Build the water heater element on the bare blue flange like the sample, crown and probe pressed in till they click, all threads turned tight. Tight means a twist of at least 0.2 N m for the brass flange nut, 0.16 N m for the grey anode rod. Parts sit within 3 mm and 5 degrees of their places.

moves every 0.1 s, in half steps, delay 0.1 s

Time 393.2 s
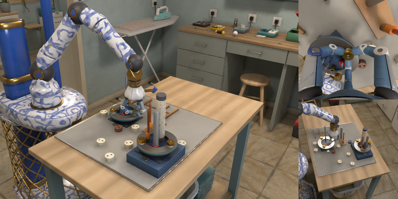C526 R484660537501600508459508409019t500482632i515508632m485509632e423553565

R498498499498548499500t500516489i478489482m521487481
R497498500500548500500
R497498500500548500500
R499498502497548500500
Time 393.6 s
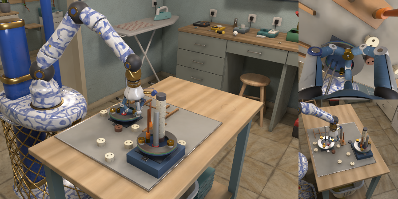C526 R484660537504600507429508430019t500482632i515508632m485508632e422553568

R498498499497548500500
R498498499500536500500
R498498499500518500500
hold
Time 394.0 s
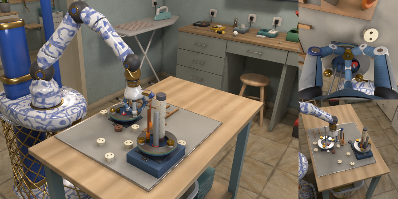C526 R484660537505600505414507450019t500482632i515508632m485508632e422553569

hold
R499498502498494499500t500512492i483491488m517490486
R499498502498486499500t500504498i494497497m507496496
R500498500500476500500t500499500i500499500m500500501
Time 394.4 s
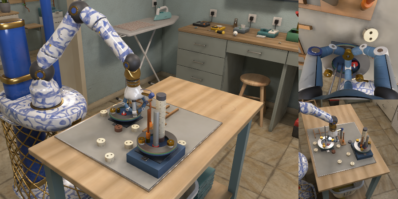C526 R484660537506600505416507447019t500482632i515508632m485508632e422553569

R500498500500462500500t500499500i501500500m499501500
R499498502500438500500t500498500i501500500m499501500
R500500500500416500500t500498499i502501499m499502499
R500500500500406500500m498502499
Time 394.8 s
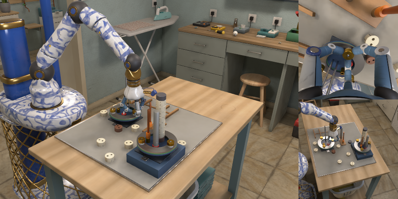C526 R484660537503600506440507421023t500480632i517509633m483509632e422553567

R500500500501404498500
R500498500503406500500
R500498500500412500500
R500500500500444500500t500500501m500500501
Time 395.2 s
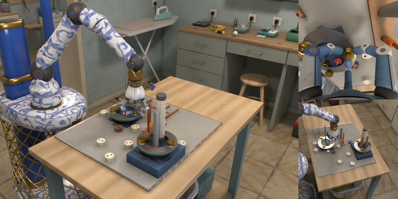C526 R483660537498600507506507400027t500478631i518510632m481511632e422553562

Ri501501501
hold
hold
Rt500505500i496498500m504498500
hold
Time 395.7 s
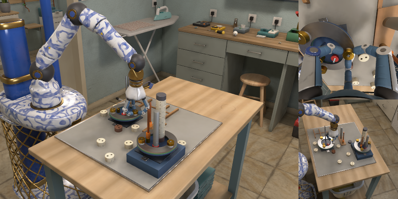C526 R484660537497600507522507403027t500478632i519511633m481511633e422553561

Rt500505500i496498500m504498500
Rt500502498i496498497m504498497
Rt500508494i487492490m513492490
Rt500514489i479488482m521488482
R500498500500510500500t500516489i478487481m522487481
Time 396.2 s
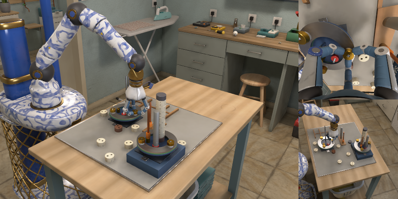C526 R483660537497600507522507403019t500483632i516509632m484509632e423553561

R500498500500530500500m522488482
R501496498500544500500m521489482
R501496498500548500500
R501496498498548499500i479488482
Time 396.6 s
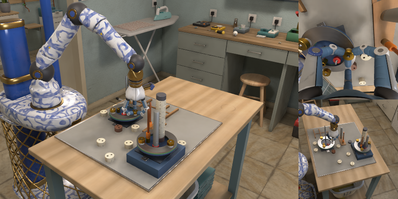C526 R483660537499600508498508400018t500483631i515509631m485508632e422553562

R500496500497548500500
R501496498499548502500
R501496498500548500500t500514490i480489484m519490484
R501496498498548499500t500511492i483491488m516491488
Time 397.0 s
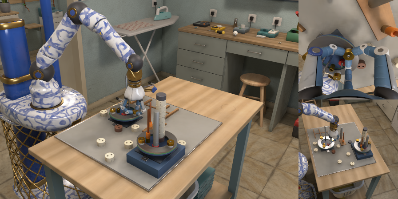C526 R484660538501600508463508407018t500483632i516508631m485508632e422553564

R501496498499548502500t500513491i481490486m518490486
R501496498499548502500t500515489i479489483m519488483
R500496497500550500500i477489482m520487482e500500521
R500496497498550499500
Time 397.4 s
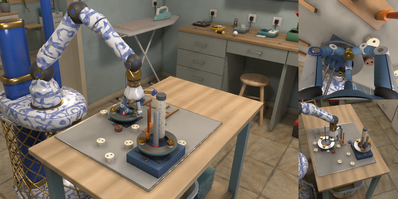C526 R484660538504600507433507426018t500483632i517507632m486509632e422553568

R500496497497548500500i477490482
R500496497500538500500m518486483
hold
R500496497500506500500i475493482m517484483
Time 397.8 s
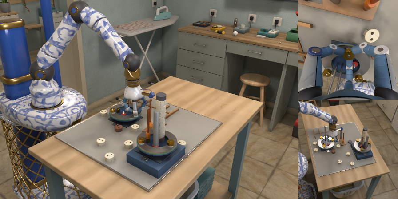C526 R484660538506600505414508449018t500483632i518505632m488511631e422553570

hold
hold
R500496497500494500500t500508495i487496492m510491492
R498496499500486500500t500501500i500500501m501500500
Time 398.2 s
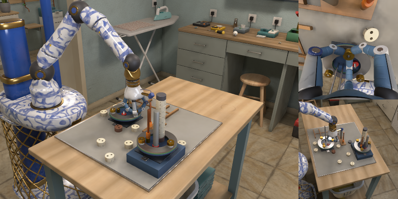C526 R484660538506600505414508450018t500483632i517505632m487511631e422553570

R498496499500476500500t500499500i501500500m500501500
R498498499500464500500t500499500i501501500m500501500
R500500497500444500500t500498499i501501499m499501499
R500500497500426500500t500498499i502501499m499501499
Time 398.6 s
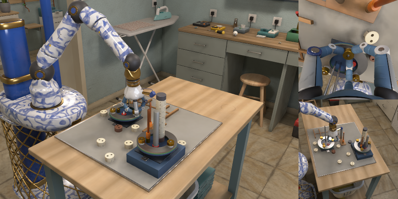C526 R484660537505600506427507432023t500480633i519507633m485512633e422552568

R500500500500416500500t500493500i505504500m493502500
R499500502502416501500t500494500i503505500m493501500
R500498500502416501500t500497500
R501498498500422500500i500503500m498500500
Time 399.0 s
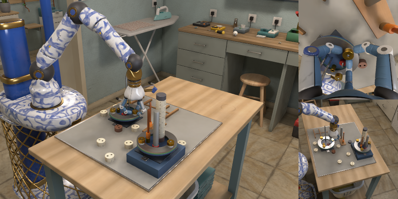C526 R484660537500600507481507402034t500474632i522511632m479513632e423553563

R500500500500452500500
R500500500501484498500
hold
hold
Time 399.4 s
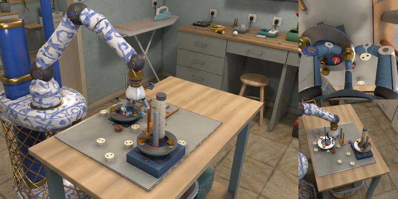C526 R484660537498600507511507401035t500475632i522513632m478513632e423553562

Rt500503500i498499500m501498500
Rt500509500i493496500m506495500
Rt500506500i495497500m505496500
Rt500504498i494497497m506497497
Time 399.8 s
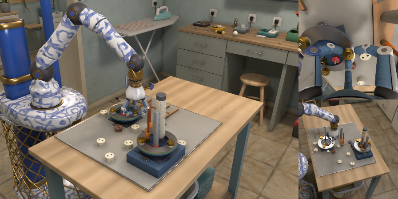C526 R484660537499600507510507401024t500481632i518510632m482510632e422553562

Rt500508494i488493491m512493491
Rt500513491i482490486m518490486
R500498500500502500500m516491488
R500498500500516500500t500509494i487493491m512493491
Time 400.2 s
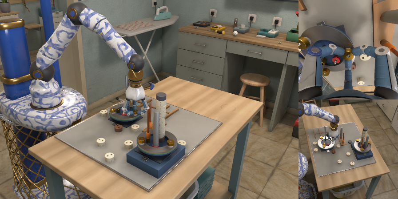C526 R484660537499600507510507401020t500482631i516509631m484509630e422553562

R500498500500530500500
R500498500500536500500
R500498500499538502500t500511493i484492489m513490490
R500498500499538502500t500512491i482492486m515488487
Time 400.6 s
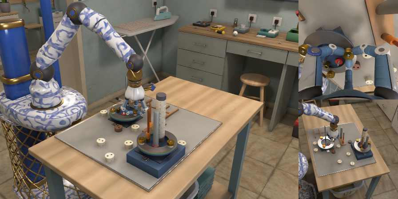C526 R483660537500600507489507401020t500482631i517507631m486510630e422553563

R500498500500536500500t500514490i479492484m516487486
R500498500502528501500
R500498500502518501500i478494484
R500498500500514500500
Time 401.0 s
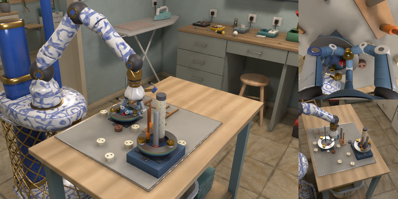C526 R484660537501600507465507407020t500482631i518505631m486512630e422553564

R498498499500512500500m515484485
R498498499500512500500i477496483
R500498500500514500500
R500498500500514500500i476497483m514483485
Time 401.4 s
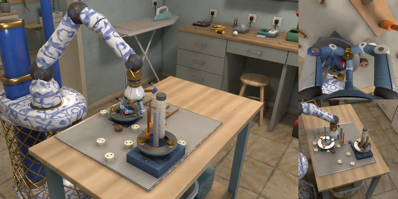C526 R484660537502600507457507410020t500482631i518504631m486512630e422553565

R500498500500514500500
R500498500501514498500
R497498500501514498500i476498483m514481485
R497498500500514500500
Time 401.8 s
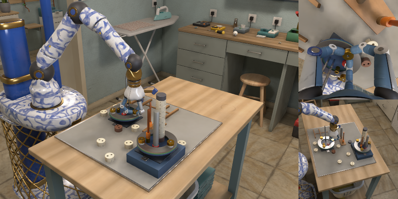C526 R484660537503600507449507415020t500482631i518504631m486512630e422553566

R499498502500514500500i475499483m513481485
R499498502500514500500
R500500500500500500500
Ri475500483m513479485
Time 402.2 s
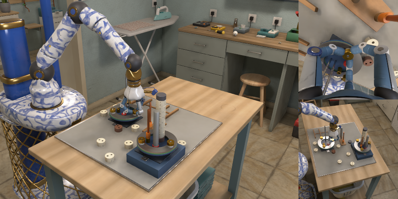C526 R484660537503600506444507417020t500482631i517505631m486512630e422553566

hold
hold
Ri475501483m514480484
Ri476500483m515481484
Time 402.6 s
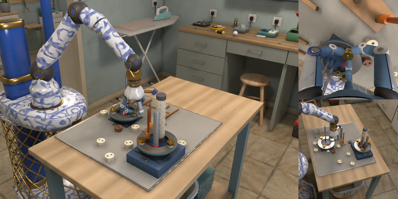C526 R484660537503600506445507416020t500482631i517505631m484511631e422553566

R497498500t500507496i488498493m509492494
Rt500499500i500499500m501500500
R497496500i501500500m500501500
Rt500498500i502501500m498501500
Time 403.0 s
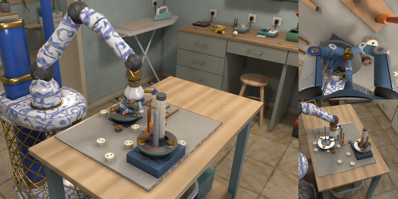C526 R484660537503600506445507417021t500481631i518505631m485511631e422553566

R503478500500498500500t500498500i502502500m497501500
R509450502498492499500t500497500i502502500m497501500
R528426498497478500500i502502500
R553410493494458500500t500498500i501503500
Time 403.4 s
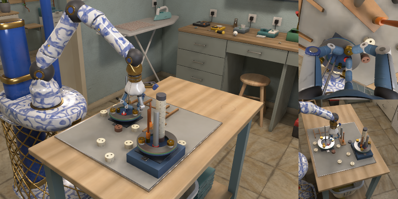C526 R486650537503600506452506413027t500478632i520507631m482512631e420551566

R578410485494446500500t500498501i501504501m498500501
R591422480494440500500i500504501
R589448478494444500500
R579474481494452500500
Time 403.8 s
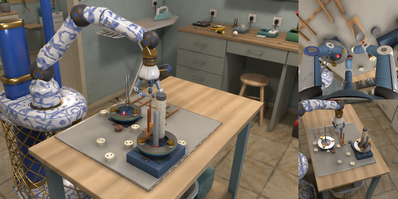C526 R504633533501600502491502400031t500476632i520511632m480512632e429558562

R552492489497468500500
R522502495
R504500498500496500500
hold
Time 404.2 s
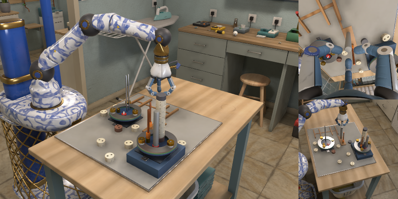C526 R511632532500600500506500400031t500476633i520511632m480512632e435564560

hold
R501504498
R501520498
R503538500498500499500
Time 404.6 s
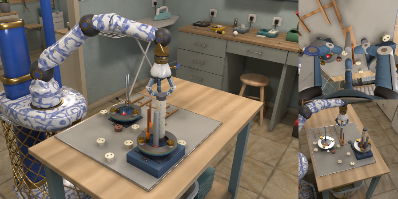C526 R511634532500600500506500400031t500476633i520511632m480512632e435565559

R502538501
R500528500
R500514500
hold
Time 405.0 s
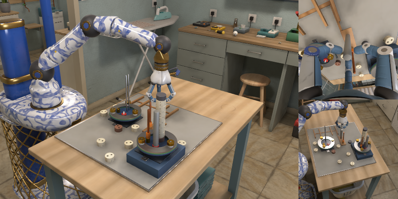C526 R511641532500600500506500400031t500476633i520511632m480512632e436566560

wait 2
Rt500504500i498499500m502498500
Rt500506500i496498500m504497500
hold
Rt500504500i496498500m504498500
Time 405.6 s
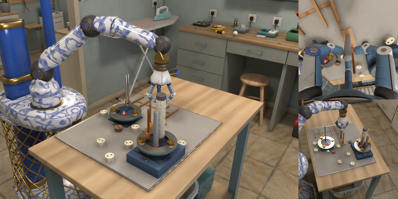C526 R511641532500600500506500400024t500480633i518510632m482510632e436566560

Rt500503500i496498500m504498500
Rt500499500i499500500m500499500
Rt500505496i492496494m508495494
Rt500509493i487493490m513492490
